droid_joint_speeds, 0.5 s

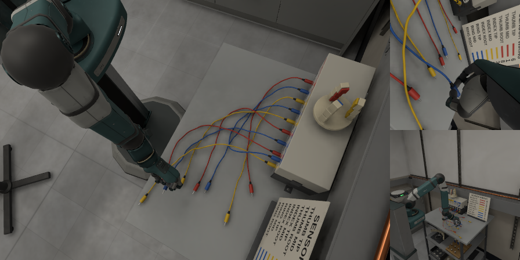R joints 38 52 129 -45 -45, 411 -288 72, -7 -49 -87, 100 -5 -5, 1, tips 18 36 106, 19 58 107, 7 45 62. Torso joints 809. Base. Camera 642 -305 945, -22 25 -94, 94 33 -13

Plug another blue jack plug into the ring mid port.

[-0.37, -0.37, 0.21, 0.31, -0.34, 1.00, 0.002, 0.017, -0.012, 0.004, -0.018, -0.014, 0.000, 0.000, 0.000, 0.000, 0.000, 0.000, 0.000]
